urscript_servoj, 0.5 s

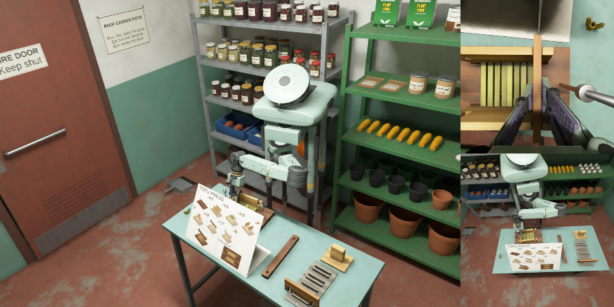R joints -41 106 75 146 86 88 -100, 513 -165 882, 29 -4 -95, -12 -99 0, 11. Torso joints 607. Base. Camera 1753 653 2105, -71 -46 -53, -49 86 -10
servoj([-0.7137, 1.8505, 1.3033, 2.5398, 1.4927, 1.5347, -1.7423])
rq_move(231)
set_torso([0.607])
set_base([0.000, 0.000, 0.0000])

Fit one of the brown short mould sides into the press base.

servoj([-0.7143, 1.8506, 1.3023, 2.5401, 1.4922, 1.5348, -1.7424])
rq_move(191)
set_base([0.000, 0.000, 0.0001])
